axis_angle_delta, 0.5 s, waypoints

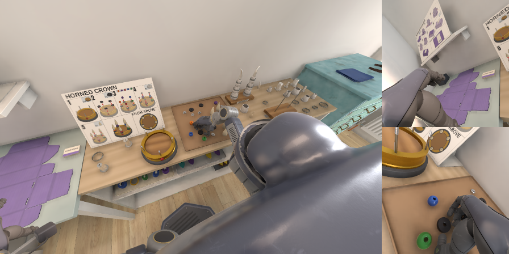R 419 -365 9, -3 11 -99, 96 28 0, 26, tips 16 19 107, 16 75 108, 6 44 74, -10 40 66, -21 40 59. L 400 329 202, 54 17 -83, -79 -24 -56, 96, tips 15 12 123, 21 -106 124, 4 -106 125, -13 -107 122, -28 -104 102. Base. Head -37 52. Camera 92 -46 635, 50 -37 -78, -60 -80 0

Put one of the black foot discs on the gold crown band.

right position: 0.0 0.0 -1.3; thumb: 0.0 0.1 0.0; index: 0.0 0.0 0.0; middle: 0.0 0.0 0.0; ring: 0.0 0.0 0.0; little: -0.1 0.0 0.0
left position: 0.0 0.0 0.0
base: 0.0 0.0 0.0
